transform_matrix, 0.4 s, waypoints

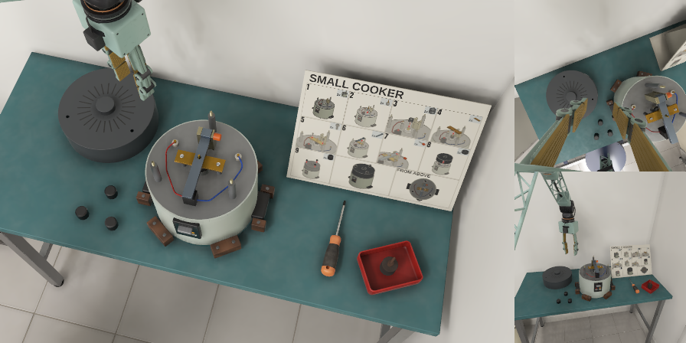R 845 -235 1034, 0 -2 -100, -48 -88 2, 66. Base. Camera 168 -679 2141, 43 10 -90, 24 -97 0
matrix: 0.877 -0.480 -0.002 0.845 -0.480 -0.877 -0.017 -0.235 0.006 0.016 -1.000 1.034; gripper: 0.066
base: 0.000 0.000 0.000

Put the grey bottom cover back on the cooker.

matrix: 1.000 -0.019 0.004 0.872 -0.019 -1.000 0.000 -0.134 0.004 0.000 -1.000 0.967
